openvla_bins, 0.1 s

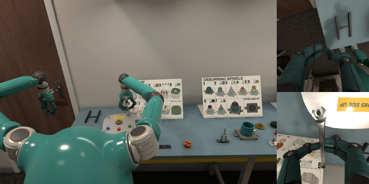R -75 122 1278, 7 88 48, -99 13 -11, 7, tips 0 -14 130, 12 11 131, -12 10 131. L -530 129 1113, 6 88 46, 94 11 -33, 3, tips 0 10 146, 12 -9 147, -12 -10 147. Base. Camera 828, -6 -89 -46

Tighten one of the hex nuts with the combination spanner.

130 128 128 128 134 131 0 128 128 128 128 128 128 128 128 128 128 128 128 128 128 128 5 128 128 128 128 128 128 128 128 128 128 128 128
